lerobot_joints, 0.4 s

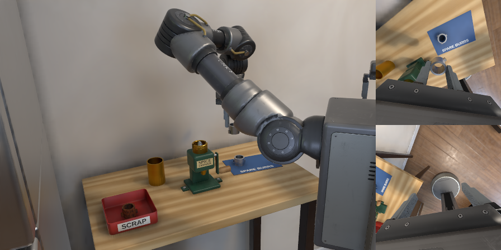R joints 152 -10 -132 92 -28 58 -157, 456 30 1113, 0 0 -100, 0 -100 0, 110. L joints -17 128 19 116 -70 30 136, 402 478 1024, 0 0 -100, 4 -100 0, 37. Torso joints 645. Camera -648 154 1436, 85 40 -35, 41 -91 -6
{"right_j1.pos": 151.8, "right_j2.pos": -10.1, "right_j3.pos": -132.0, "right_j4.pos": 92.5, "right_j5.pos": -27.8, "right_j6.pos": 58.1, "right_j7.pos": -157.0, "right_grip.pos": 100, "left_j1.pos": -17.4, "left_j2.pos": 127.7, "left_j3.pos": 19.1, "left_j4.pos": 116.1, "left_j5.pos": -70.0, "left_j6.pos": 30.5, "left_j7.pos": 136.3, "left_grip.pos": 34, "t1.pos": 645.3}

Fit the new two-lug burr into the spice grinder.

{"right_j1.pos": 151.8, "right_j2.pos": -10.0, "right_j3.pos": -132.0, "right_j4.pos": 92.7, "right_j5.pos": -27.8, "right_j6.pos": 57.9, "right_j7.pos": -157.0, "right_grip.pos": 100, "left_j1.pos": 5.6, "left_j2.pos": 129.9, "left_j3.pos": -3.9, "left_j4.pos": 120.6, "left_j5.pos": -69.8, "left_j6.pos": 34.9, "left_j7.pos": 118.8, "left_grip.pos": 29, "t1.pos": 645.6}
